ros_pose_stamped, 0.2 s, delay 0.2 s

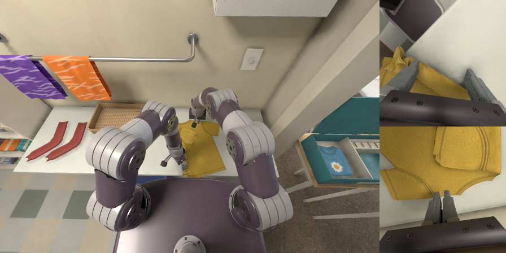R 562 -44 84, 18 0 -98, 6 100 1, 8. L 322 65 17, -4 -4 -100, 79 61 -5, 93. Base. Head 0 57. Camera 13 0 879, 54 0 -84, 0 -100 0
right_pose: {position: {x: 0.5624, y: -0.0438, z: 0.0837}, orientation: {x: 0.032, y: 0.995, z: 0.002, w: 0.091}}
right_gripper: {position: 0.0084}
left_pose: {position: {x: 0.3215, y: 0.0646, z: 0.0171}, orientation: {x: -0.443, y: -0.896, z: 0.024, w: 0.009}}
left_gripper: {position: 0.0935}
base: {forward: 0.0000, left: 0.0000, turn_left: 0.000}
head: {pan: 0.002, tilt: 1.001}

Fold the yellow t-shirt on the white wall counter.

right_pose: {position: {x: 0.5765, y: -0.0207, z: 0.0568}, orientation: {x: 0.006, y: 0.993, z: -0.002, w: 0.118}}
right_gripper: {position: 0.0004}
left_pose: {position: {x: 0.3214, y: 0.0647, z: 0.0174}, orientation: {x: -0.443, y: -0.896, z: 0.020, w: 0.005}}
base: {forward: 0.0001, left: -0.0002, turn_left: 0.000}
